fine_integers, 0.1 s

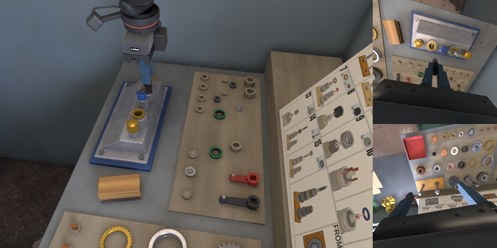R 633 -105 400, 0 0 -100, 0 100 0, 110. L 605 598 190, 1 1 -100, 8 100 1, 11. Base. Camera 710 112 601, -2 65 -76, 100 6 2
63311,-10503,40002,-15,-31393,34,11000,60482,59754,19030,1284,31305,88,1134,0,0,0

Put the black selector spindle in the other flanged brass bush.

63216,-10564,40050,-12,-31402,35,11000,57961,58362,17523,1265,31337,-36,34,5,1,-4
